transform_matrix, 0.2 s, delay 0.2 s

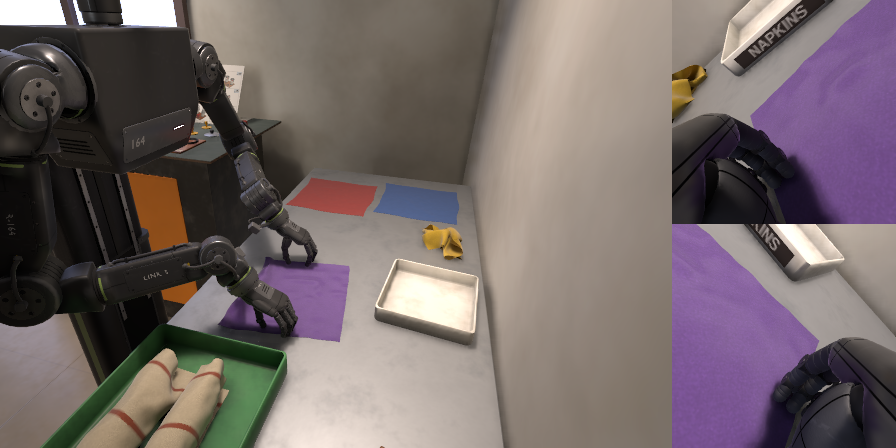R 363 -58 813, 2 0 -100, 99 14 2, 38, tips 13 14 104, 18 64 105, 3 65 105, -11 65 103, -23 66 91. L 327 181 813, 2 0 -100, -99 -15 -2, 38, tips 13 -14 105, 18 -64 105, 4 -65 105, -10 -65 103, -23 -66 92. Base. Camera 627 -608 1383, -21 85 -48, 97 26 3
right matrix: -0.140 0.990 0.017 0.363 0.990 0.140 0.004 -0.058 0.002 0.017 -1.000 0.813; gripper: 0.038; thumb: 0.013 0.014 0.104; index: 0.018 0.064 0.105; middle: 0.003 0.065 0.105; ring: -0.011 0.065 0.103; little: -0.023 0.066 0.091
left matrix: 0.146 -0.989 0.016 0.327 -0.989 -0.146 0.000 0.181 0.002 -0.016 -1.000 0.813; gripper: 0.038; thumb: 0.013 -0.014 0.105; index: 0.018 -0.064 0.105; middle: 0.004 -0.065 0.105; ring: -0.010 -0.065 0.103; little: -0.023 -0.066 0.092
base: 0.000 0.000 0.000

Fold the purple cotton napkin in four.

right matrix: -0.141 0.990 0.021 0.363 0.990 0.141 0.003 -0.059 0.000 0.021 -1.000 0.810; gripper: 0.025; thumb: 0.013 0.019 0.104; index: 0.018 0.057 0.105; middle: 0.003 0.056 0.105; ring: -0.011 0.056 0.103; little: -0.023 0.056 0.091
left matrix: 0.146 -0.989 0.021 0.327 -0.989 -0.146 0.003 0.182 0.000 -0.021 -1.000 0.810; gripper: 0.025; thumb: 0.013 -0.020 0.105; index: 0.018 -0.057 0.105; middle: 0.004 -0.057 0.105; ring: -0.010 -0.055 0.103; little: -0.023 -0.058 0.092
